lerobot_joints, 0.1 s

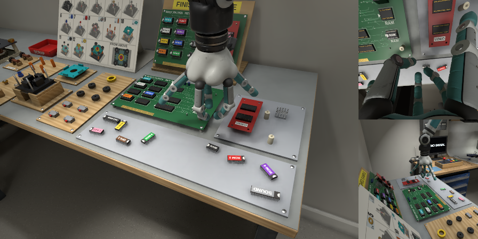R joints -3 44 103 0 33 132, 589 26 77, 0 0 -100, -63 -77 0, 26, tips 0 -21 146, 109 -35 133, 12 17 146, -12 17 146, -109 -35 133. Torso joints 806. Camera 269 -257 406, 48 60 -64, 74 -67 -7
{"j1.pos": -2.7, "j2.pos": 43.8, "j3.pos": 102.7, "j4.pos": -0.1, "j5.pos": 33.4, "j6.pos": 132.2, "grip.pos": 16, "thumb_x.pos": 0.0, "thumb_y.pos": -20.9, "thumb_z.pos": 146.5, "index_x.pos": 108.5, "index_y.pos": -35.4, "index_z.pos": 133.2, "middle_x.pos": 12.2, "middle_y.pos": 16.9, "middle_z.pos": 146.0, "ring_x.pos": -12.4, "ring_y.pos": 17.1, "ring_z.pos": 146.2, "little_x.pos": -108.6, "little_y.pos": -35.2, "little_z.pos": 132.7, "t1.pos": 806.5}

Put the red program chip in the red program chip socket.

{"j1.pos": 2.5, "j2.pos": 42.0, "j3.pos": 106.5, "j4.pos": -0.3, "j5.pos": 31.5, "j6.pos": 132.6, "grip.pos": 17, "thumb_x.pos": 0.0, "thumb_y.pos": -20.9, "thumb_z.pos": 146.7, "index_x.pos": 112.5, "index_y.pos": -36.4, "index_z.pos": 129.2, "middle_x.pos": 12.2, "middle_y.pos": 17.2, "middle_z.pos": 145.9, "ring_x.pos": -11.7, "ring_y.pos": 17.1, "ring_z.pos": 146.0, "little_x.pos": -111.8, "little_y.pos": -36.4, "little_z.pos": 129.4, "t1.pos": 806.5}
